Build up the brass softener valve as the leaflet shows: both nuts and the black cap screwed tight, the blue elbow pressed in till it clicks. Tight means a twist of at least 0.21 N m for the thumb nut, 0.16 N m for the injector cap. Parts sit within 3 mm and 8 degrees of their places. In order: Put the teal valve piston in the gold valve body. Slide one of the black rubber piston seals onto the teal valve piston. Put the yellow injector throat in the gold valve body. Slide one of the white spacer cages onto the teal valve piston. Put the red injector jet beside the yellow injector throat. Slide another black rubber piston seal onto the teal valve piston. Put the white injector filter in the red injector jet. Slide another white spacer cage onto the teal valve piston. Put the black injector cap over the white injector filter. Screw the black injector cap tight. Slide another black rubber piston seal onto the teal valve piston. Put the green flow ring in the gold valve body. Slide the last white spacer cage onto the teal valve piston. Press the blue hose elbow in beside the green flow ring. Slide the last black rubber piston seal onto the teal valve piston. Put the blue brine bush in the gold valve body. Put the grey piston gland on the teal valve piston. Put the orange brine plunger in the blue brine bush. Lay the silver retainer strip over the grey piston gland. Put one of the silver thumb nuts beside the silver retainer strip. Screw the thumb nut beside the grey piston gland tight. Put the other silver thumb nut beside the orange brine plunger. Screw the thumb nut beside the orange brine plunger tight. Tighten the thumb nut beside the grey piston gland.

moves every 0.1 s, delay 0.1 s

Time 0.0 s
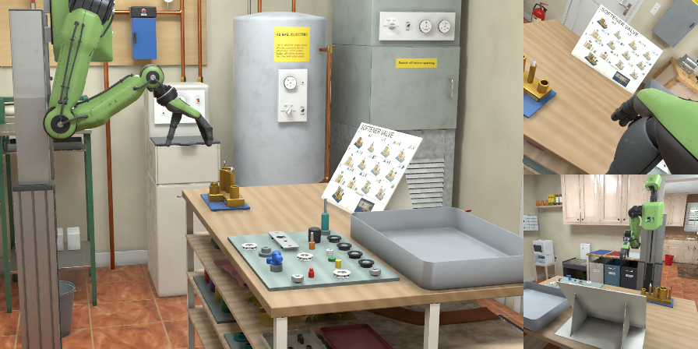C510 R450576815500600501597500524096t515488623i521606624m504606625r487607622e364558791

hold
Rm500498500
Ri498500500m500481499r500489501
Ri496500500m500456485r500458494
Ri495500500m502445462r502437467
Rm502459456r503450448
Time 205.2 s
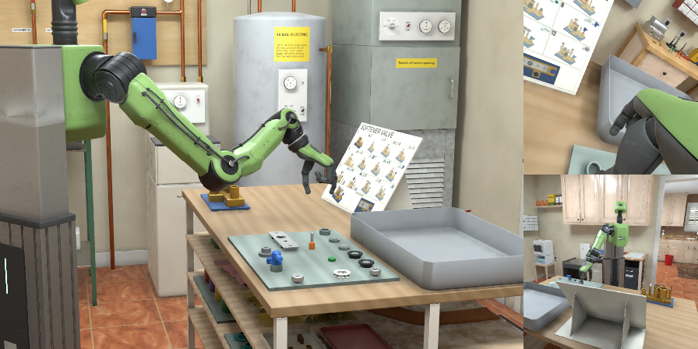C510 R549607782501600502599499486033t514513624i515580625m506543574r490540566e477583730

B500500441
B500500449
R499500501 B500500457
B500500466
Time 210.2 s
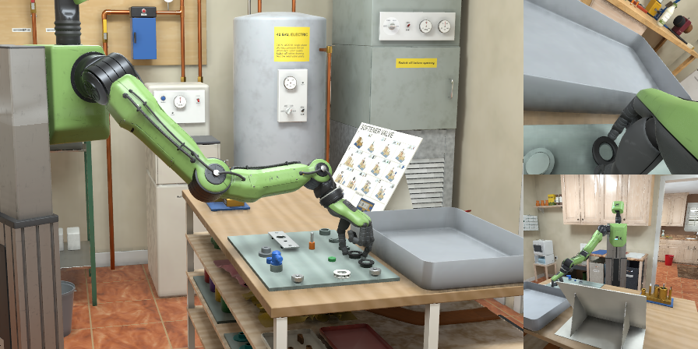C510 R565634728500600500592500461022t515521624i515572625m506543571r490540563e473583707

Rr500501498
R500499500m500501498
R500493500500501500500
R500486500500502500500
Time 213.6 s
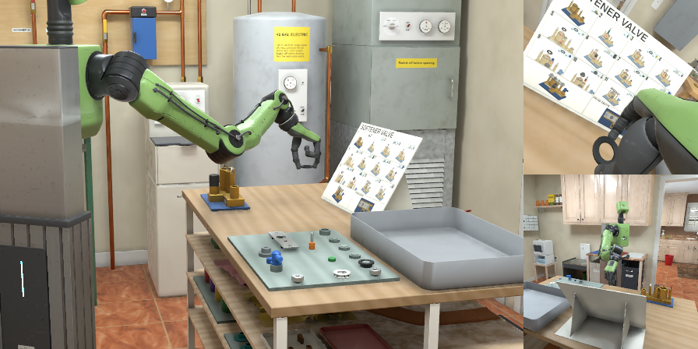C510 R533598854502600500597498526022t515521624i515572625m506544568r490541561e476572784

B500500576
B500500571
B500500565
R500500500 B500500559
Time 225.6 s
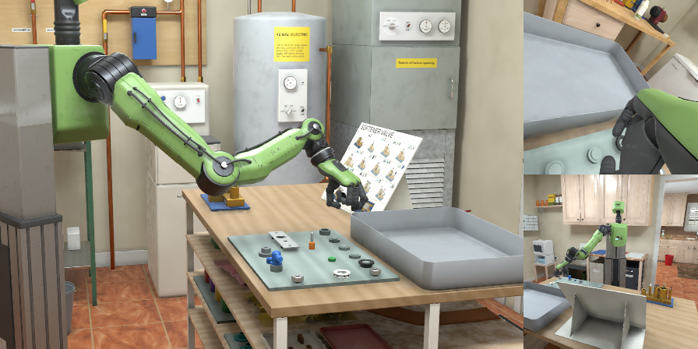C510 R558611736500600501583501444017t517525607i517569607m506544574r490540566e477580709

R489520481500511500500
R487525477500513500500
R485526476500514500500
R485525477499513500500
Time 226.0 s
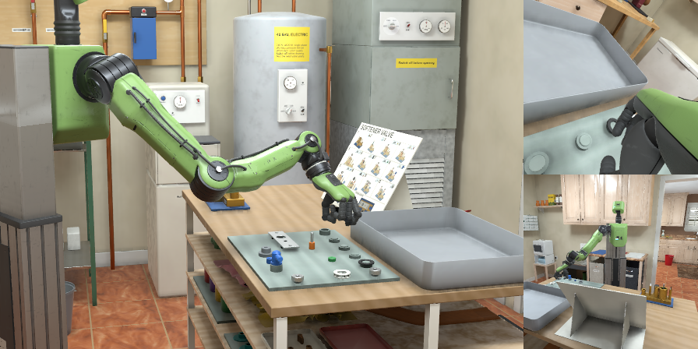C510 R554619728500600501573501432017t517525607i517569607m506544574r490540566e475582704

R488520481499511500500
R491514486499508500500
R495507493500504500500
R498502497500502500500
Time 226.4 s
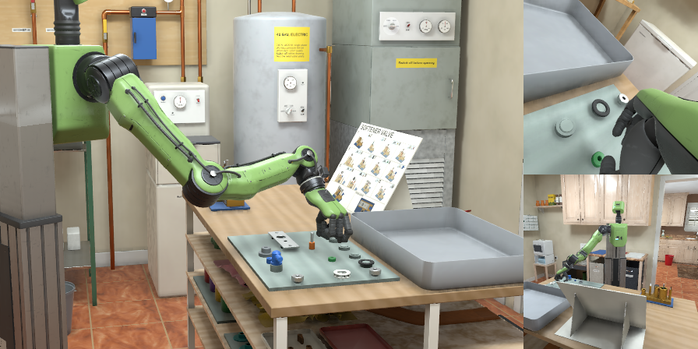C510 R549627721500600500563500422017t517525607i517569607m506544574r490540566e471585699

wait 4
R500500500
hold
hold
R500512499500496500500
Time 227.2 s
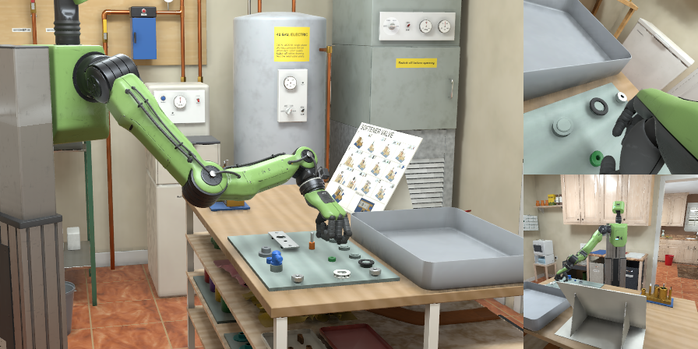C510 R549627720500600500562500422017t517525607i517569607m506544574r490540566e471584699

R499523498500492500500
R499525498500492500500
R500520499500493500500
R500514500500495500500
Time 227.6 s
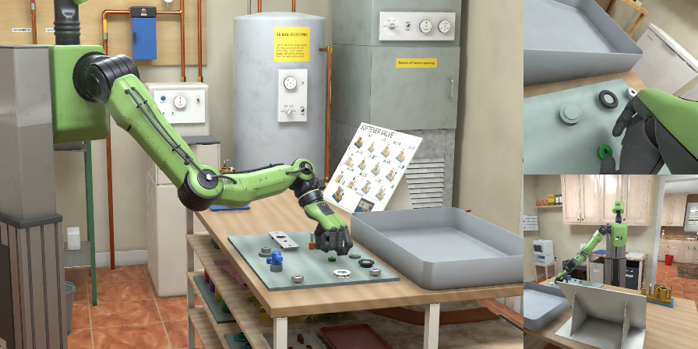C510 R549636719500600500570500429017t517525607i517569607m506544574r490540566e468587698

R499509500500497500500
R500505500
hold
hold
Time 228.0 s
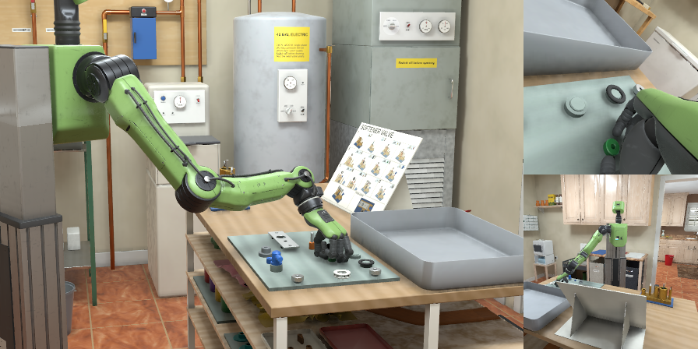C510 R549639719500600500572500431017t517525607i517569607m506544574r490540566e467587698

Rt500504500i500496501
Rt501505500
Ri501495500
Ri501495500
Rt500501500i501495500
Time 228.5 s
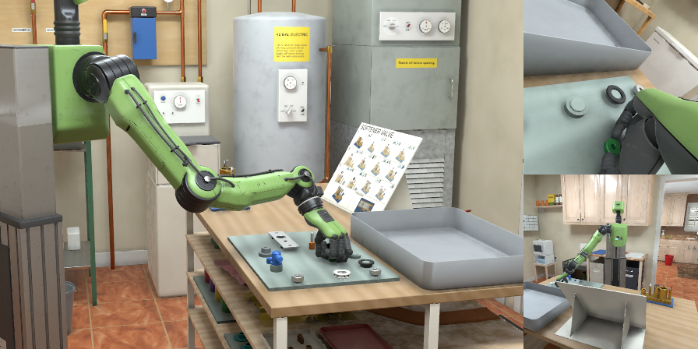C510 R549639719500600500572500431010t518529607i518565608m506544574r490540566e467587698

Rt500502500i500495500
Rt500499499i500499499
Rt500501498i500498498m500500498r500500498
Rm500500497r500500497
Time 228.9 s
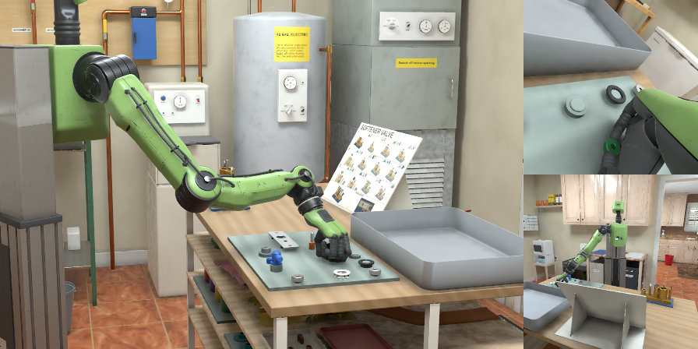C510 R549639719500600500572500431008t518529606i518561608m506544574r490540566e467587698

Rt500503499i500497499m500500497
Rm500500497r500500497
Rm500500497r500500497
Rm500500497
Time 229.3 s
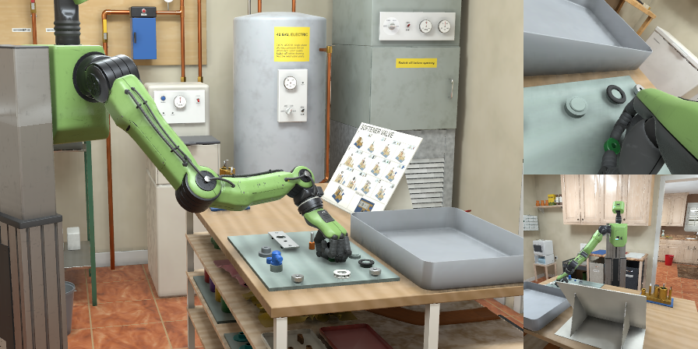C510 R549639719500600500572500431007t518531606i518561608m506544570r490540562e467587698

R500498500m500500497r500501498
R500493500500502499500
R499487501500504499500
R498478504499503500500
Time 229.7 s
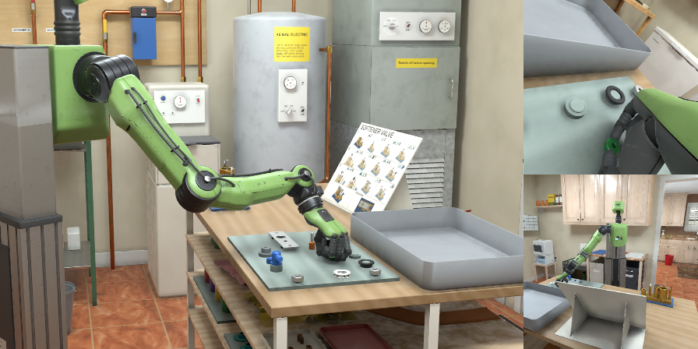C510 R549637719500600500571500429007t518531606i518561608m507544567r490541560e467587698

R497470507
R495465508498500500500
R493464508497499500500
R494469507498498500500
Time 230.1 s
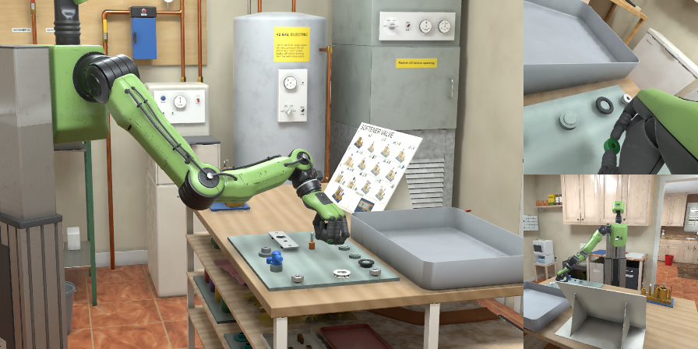C510 R547624722501600497570498428007t518531606i518561608m507544567r490541560e470585697

R495477506499498500500
R497488504
R499496501
R500500500500500501500
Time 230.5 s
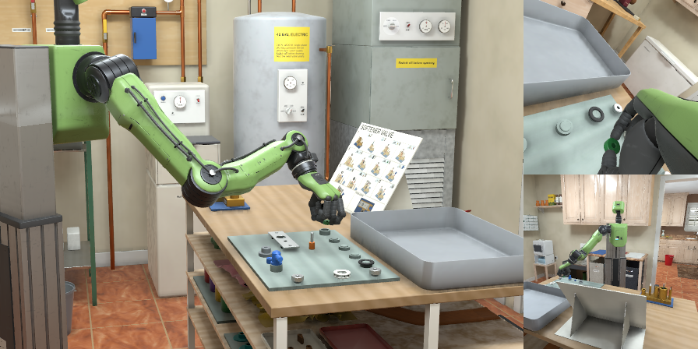C510 R546616724501600496571496430007t518531606i518561608m507544567r490541560e471584697

hold
hold
hold
B500500505
B500500514
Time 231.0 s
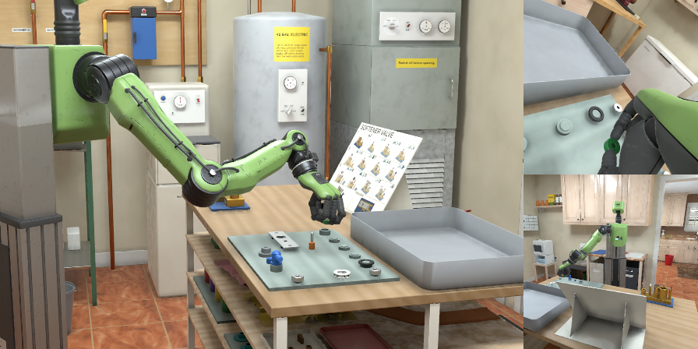C510 R546616724500600496571497430007t518531606i518561608m507544567r490541560e471584698

B500500525
B500500535
R500499501 B500500545
R500499501 B500500554
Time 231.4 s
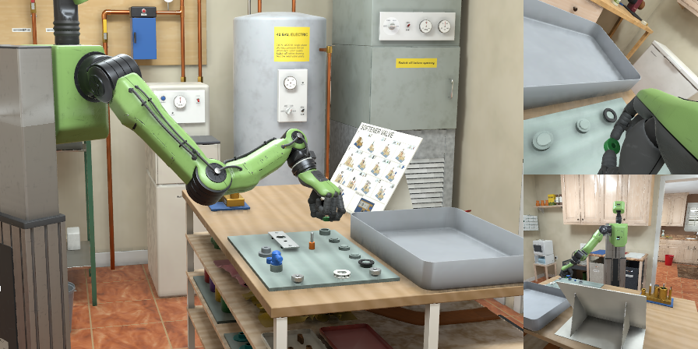C510 R546616738501600496577497436007t518531606i518561608m507544567r490541560e475584708

B500500561
R499500501 B500500567
B500500572
B500500577
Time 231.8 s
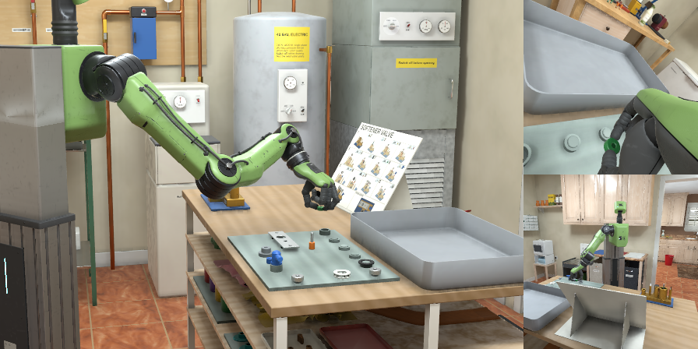C510 R543616771501600496587497451007t518531606i518561608m507544567r490541560e478584728

B500500580
B500500581
B500500581
B500500580
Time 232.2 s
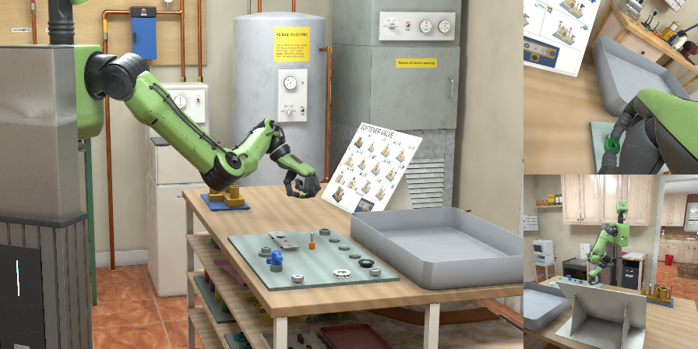C510 R530616810502600496596497473007t518531606i518561608m507544567r490541560e478584754

B500500578
B500500575
Rt500501500i501496498r500501499 B500500569
B500500563
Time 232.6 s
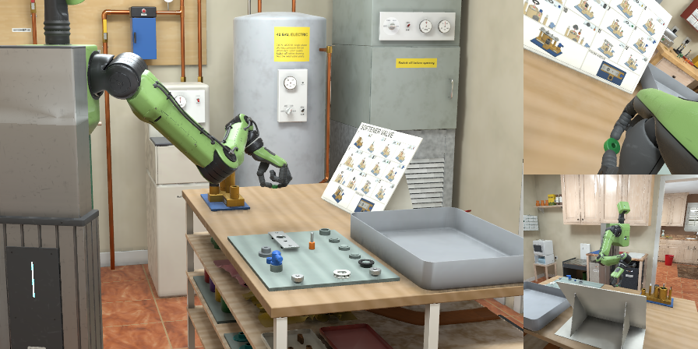C510 R513616840503600497600497493007t518531606i518561608m507544567r490541560e474584771

B500500555
B500500547
R500500500 B500500538
B500500528
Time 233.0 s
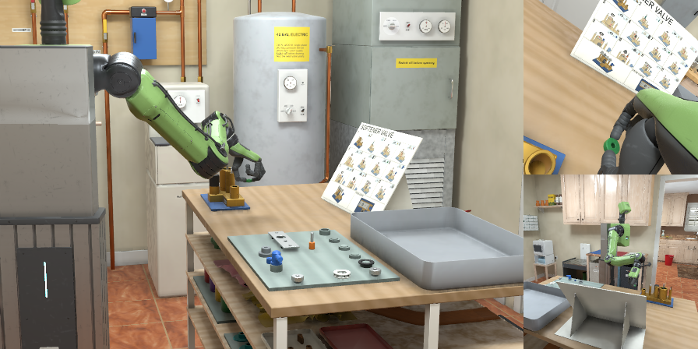C510 R493616863503600497599497510007t518531607i518561608m507544567r490542559e466584788

B500500518
R501500499
hold
hold
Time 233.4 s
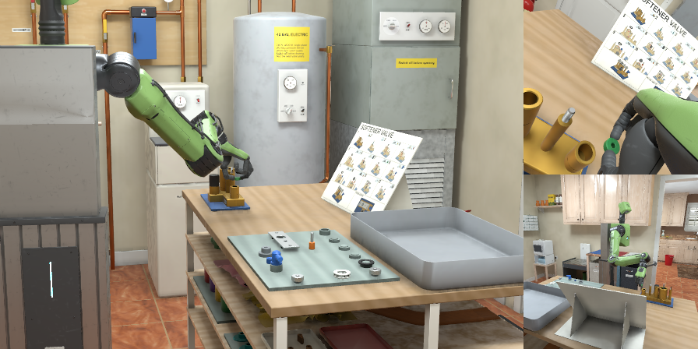C510 R486616869504600498599497516007t518531607i518561608m507544567r490542559e463584793

hold
hold
R496499505501499501500
R493499510501497502500
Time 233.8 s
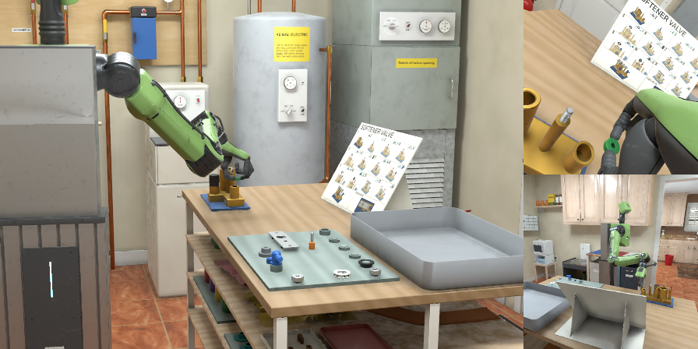C510 R486616870503600498599497516007t518531607i518561608m507544567r490542559e463584794

R492500512501497502500
R492501511501497502500
R495501506
hold
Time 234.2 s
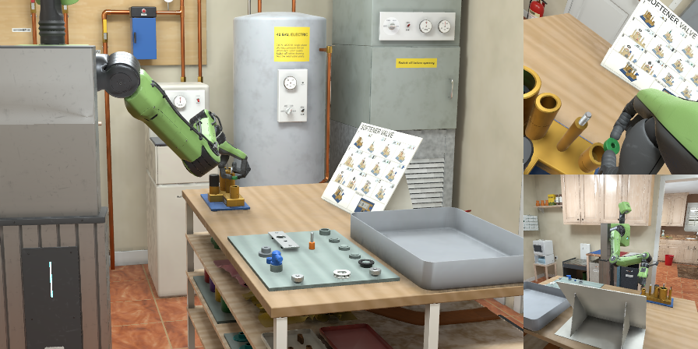C510 R483616874500600499598500520007t518531607i518561608m507544567r490542559e461584796

R499499500500500500500
hold
R500501501
R500506501500498500500
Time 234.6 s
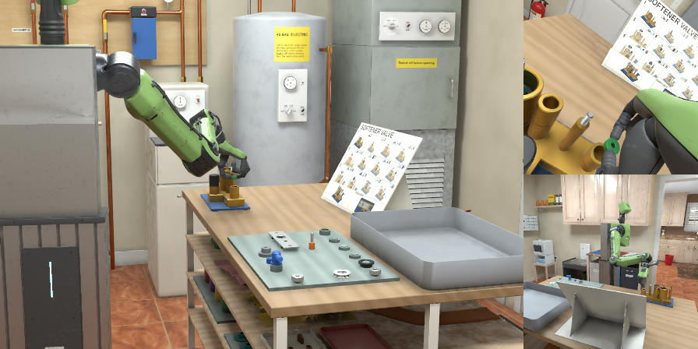C510 R483616874500600499598500520007t518531607i518561608m507544567r490542559e461584796

R500510500500497500500
R500512500500496500500
R501511500500496500500
hold
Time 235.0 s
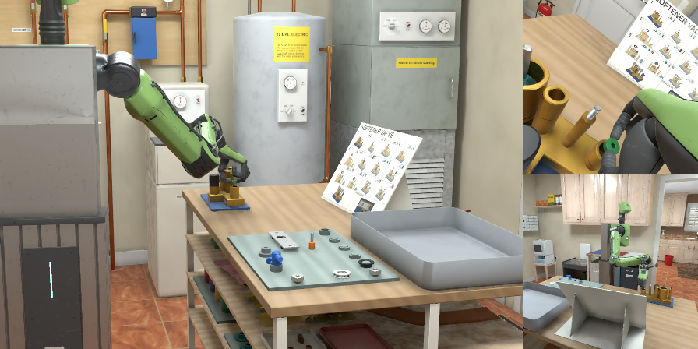C510 R483621874501600499597500525007t518531607i518561608m507544567r490542559e460585795

R500502500
hold
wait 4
R500500499500501500500
hold
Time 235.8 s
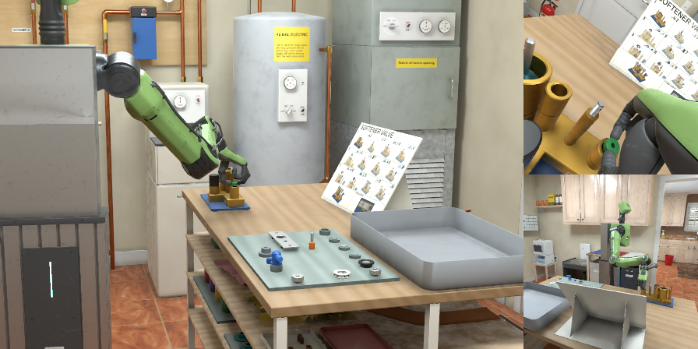C510 R483621874501600499597500525007t518531607i518561608m507544567r490542559e460586794

hold
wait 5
R500501501500499500500
R500502501
R499503500500499500500
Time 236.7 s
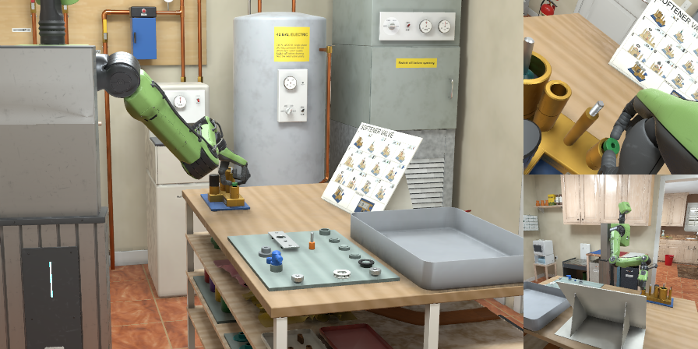C510 R483622874501600499597500526007t518531607i518561608m507544567r490542559e460586794

R499503500
R500502500
hold
hold
Ri500498499
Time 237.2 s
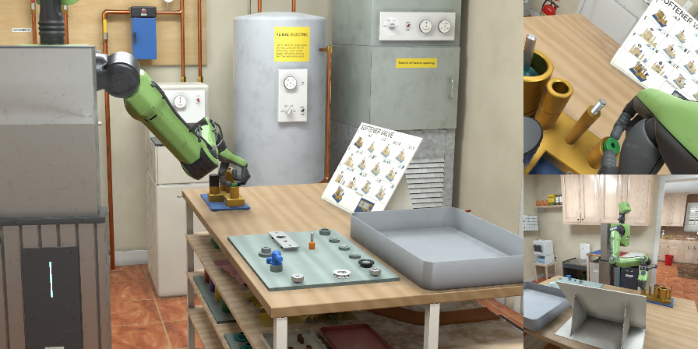C510 R483622874501600499596500526007t518531606i518561607m507544567r490542559e460586794

Rt500500501i500500501
Rt500498500i500502500
Rt500497500i500503500
R500502500t500495501i500504500
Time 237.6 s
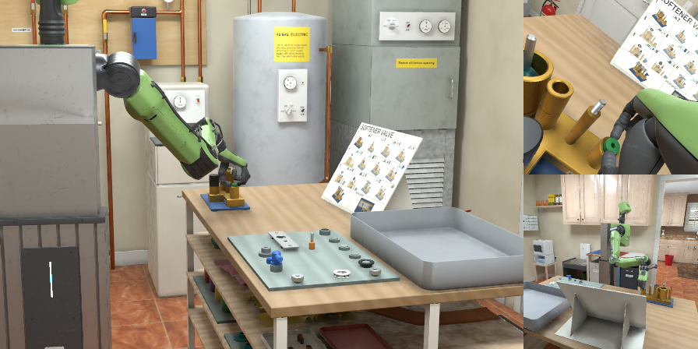C510 R483622874501600499596500526008t518530607i518562607m507544567r490542559e460586794

Rt500496500
hold
hold
Ri499501500
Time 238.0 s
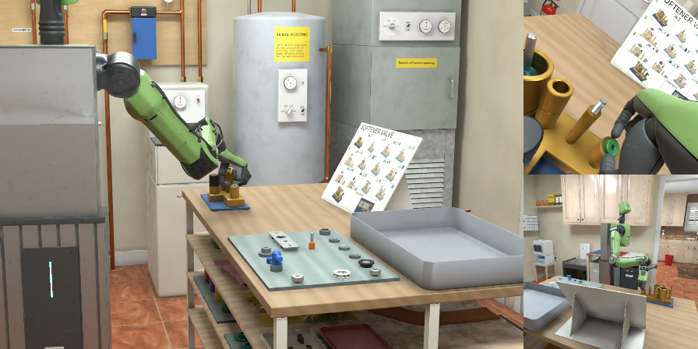C510 R483623874500600499596500526014t518526606i518566607m507544567r490542559e460586794

Rt500501500
hold
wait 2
R500497500500502500500t499499500i500502500m500500503r500499503
R500495500501503500500t499498500m500500505r500499505
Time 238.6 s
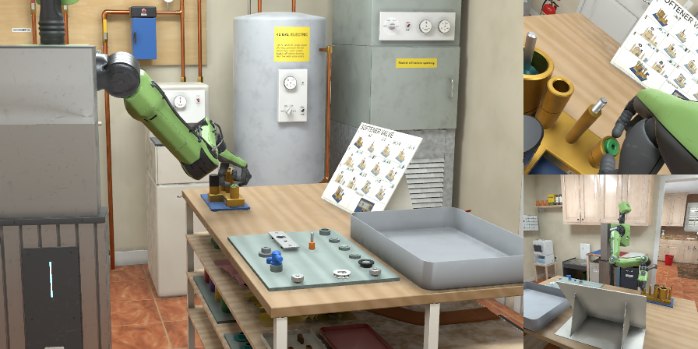C510 R483623874500600499597500525014t518526606i517567607m506544567r490542559e460586794

R500496500503503500500t499499500m500500506r500499505
R499498499505502499500r500499504
R499499499507502499500m500500503
R499500499507502499500
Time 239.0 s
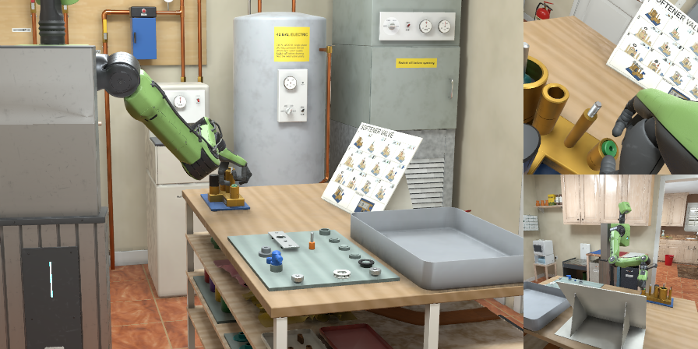C510 R483621874501600506598498522016t517525606i517569607m506544573r490540565e461586792

R500500499507501499500r500500501
R500500499506500499500
R500500500506499499500
R500500499507498499500
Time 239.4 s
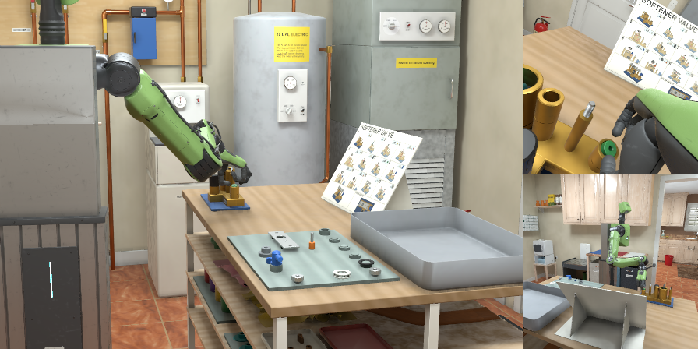C510 R483621874503599516598494521016t517525606i517569607m506544574r490540566e463586788

R500500499507497498500
R499500499506495498500
R499500500506493497500
R499500500506492497500
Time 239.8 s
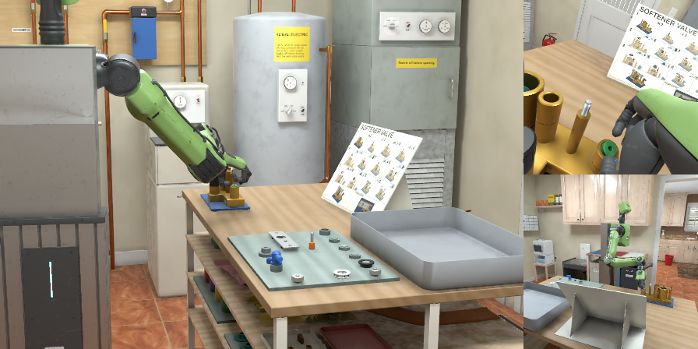C510 R483621875504597525596489527016t517525606i517569607m506544574r490540566e467586782

R499500500504495498500
hold
hold
hold
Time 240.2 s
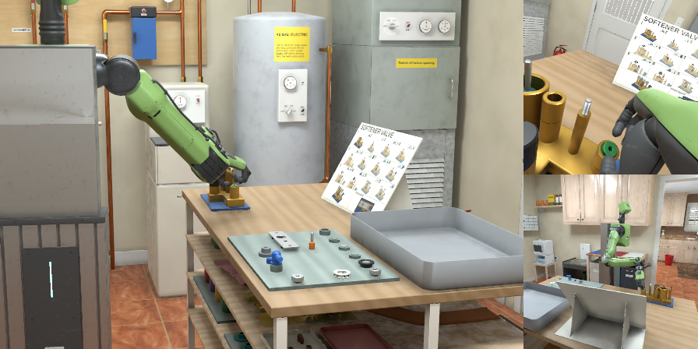C510 R483621875504596529594486531016t517525606i517569607m506544574r490540566e468585779

hold
R499494500498502500500
R498489500495503500500
R495488501491503500500
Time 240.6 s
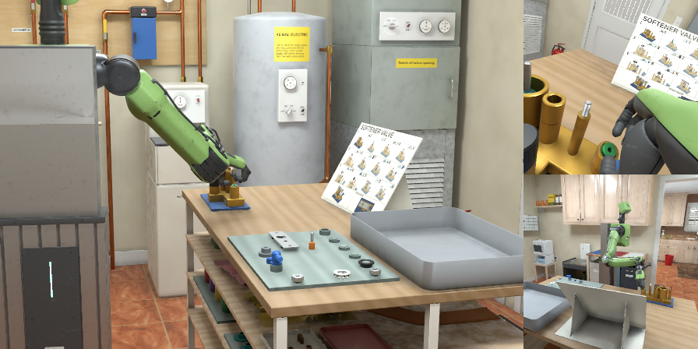C510 R482619875505597526595487529016t517525606i517569607m506544574r490540566e467585781

R492490501488502501500
R489490501486502502500
R487490501487501503500
R488491500489500503500
